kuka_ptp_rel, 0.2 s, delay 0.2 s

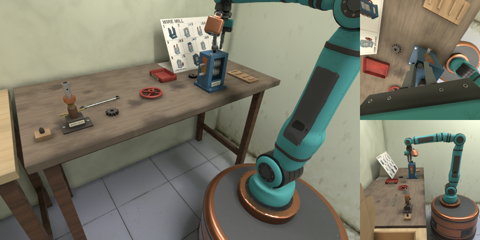R joints -17 -9 106 0 83 -133, 540 148 992, 0 0 -100, -49 -87 0, 21. Base. Camera -460 533 1257, 81 -18 -55, -18 -98 4

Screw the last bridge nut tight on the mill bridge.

PTP_REL {A1 0.09, A2 0.09, A3 -0.16, A4 -0.02, A5 0.14, A6 2.30}
GRIP(0.0)
